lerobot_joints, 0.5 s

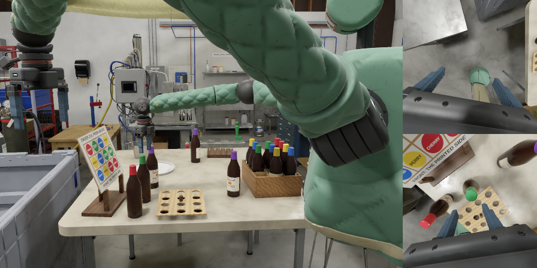R joints 91 37 -99 67 -86 83 -152, 986 -322 277, -1 1 -100, 3 -100 -1, 55. L joints -29 130 30 104 122 -77 31, 728 417 545, 0 0 -100, 0 -100 0, 110. Torso joints 919. Base. Camera 54 937 667, 44 -88 -20, -90 -45 -1
{"right_j1.pos": 91.4, "right_j2.pos": 37.2, "right_j3.pos": -98.9, "right_j4.pos": 67.4, "right_j5.pos": -85.6, "right_j6.pos": 82.5, "right_j7.pos": -151.8, "right_grip.pos": 50, "left_j1.pos": -28.9, "left_j2.pos": 130.1, "left_j3.pos": 30.3, "left_j4.pos": 104.4, "left_j5.pos": 122.3, "left_j6.pos": -77.0, "left_j7.pos": 31.3, "left_grip.pos": 100, "t1.pos": 918.8, "forward.pos": 0.0, "left.pos": 0.0, "turn_left.pos": 0.0}

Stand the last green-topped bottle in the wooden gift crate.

{"right_j1.pos": 91.3, "right_j2.pos": 36.2, "right_j3.pos": -98.8, "right_j4.pos": 65.0, "right_j5.pos": -85.8, "right_j6.pos": 82.5, "right_j7.pos": -153.2, "right_grip.pos": 50, "left_j1.pos": -28.9, "left_j2.pos": 130.0, "left_j3.pos": 30.3, "left_j4.pos": 104.5, "left_j5.pos": 122.3, "left_j6.pos": -77.1, "left_j7.pos": 31.3, "left_grip.pos": 100, "t1.pos": 918.7, "forward.pos": 0.1, "left.pos": 0.3, "turn_left.pos": 0.0}
